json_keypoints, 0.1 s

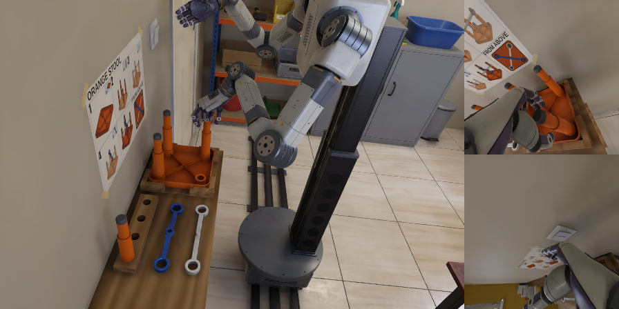R 505 -68 544, -3 99 14, 90 8 -43, 96, tips 15 -12 123, 21 106 124, 4 106 125, -13 107 122, -28 104 102. L 426 74 188, 0 0 -100, -96 -29 1, 54, tips 16 -12 124, 24 -81 125, 6 -81 125, -10 -41 65, -21 -39 58. Base. Camera 347 1073 839, -2 -78 -62, -99 -5 10
{"right": {"points": [508.5, -186.4, 527.6, 453.3, -72.5, 569.4, 557.5, -62.7, 519.4], "thumb": [14.9, -12.0, 123.1], "index": [21.1, 105.6, 124.2], "middle": [3.9, 106.3, 125.3], "ring": [-12.6, 106.7, 121.6], "little": [-28.1, 104.4, 102.2]}, "left": {"points": [426.6, 74.6, 308.1, 390.8, 63.4, 188.3, 461.4, 85.2, 187.9], "thumb": [15.6, -12.4, 124.0], "index": [24.0, -81.4, 125.5], "middle": [6.0, -81.3, 125.3], "ring": [-9.9, -40.6, 65.4], "little": [-21.5, -39.3, 57.9]}, "base": [0.0, 0.0, 0.000]}

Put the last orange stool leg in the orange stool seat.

{"right": {"points": [508.8, -184.8, 527.4, 453.6, -70.8, 569.0, 557.8, -61.1, 519.0]}, "left": {"points": [427.8, 98.5, 332.9, 395.9, 82.5, 212.5, 465.5, 108.4, 213.5], "thumb": [15.5, -12.6, 124.0], "index": [24.0, -81.5, 125.5], "middle": [6.6, -81.9, 125.0], "ring": [-9.9, -40.7, 65.7], "little": [-21.7, -39.4, 59.5]}}
